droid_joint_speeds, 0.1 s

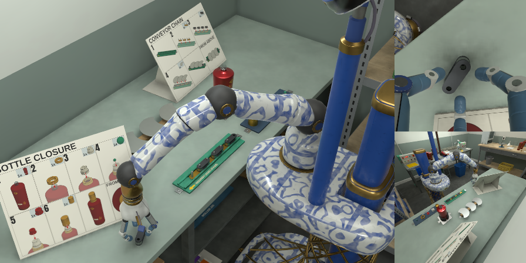R joints -56 60 4 67 -5 53 36, 370 498 32, 0 -1 -100, 91 42 -1, 48, tips 0 -32 147, 28 16 147, -27 16 146. Torso joints 535. Base. Camera -360 1182 1253, 45 -62 -64, -81 -59 0

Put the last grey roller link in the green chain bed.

[0.00, 0.06, 0.00, -0.01, 0.00, -0.05, 0.00, 0.66, 0.000, 0.000, 0.000, 0.000, 0.000, 0.000, 0.000, 0.000, 0.000, 0.000, 0.000, 0.000, 0.00]
